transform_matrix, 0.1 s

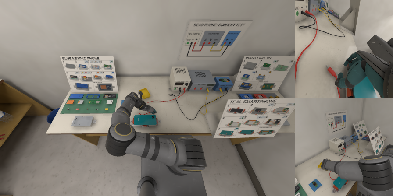R 375 132 39, 21 -11 -97, -46 -89 0, 15, tips 14 20 91, 14 59 92, 5 37 62. Base. Camera 11 160 736, 57 0 -82, 0 -100 0
matrix: 0.863 -0.457 0.215 0.375 -0.444 -0.889 -0.107 0.132 0.240 -0.003 -0.971 0.039; gripper: 0.015; thumb: 0.014 0.020 0.091; index: 0.014 0.059 0.092; middle: 0.005 0.037 0.062
base: 0.000 0.000 0.000

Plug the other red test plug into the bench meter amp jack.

matrix: 0.863 -0.457 0.215 0.383 -0.445 -0.889 -0.105 0.130 0.240 -0.005 -0.971 0.032; index: 0.014 0.058 0.091
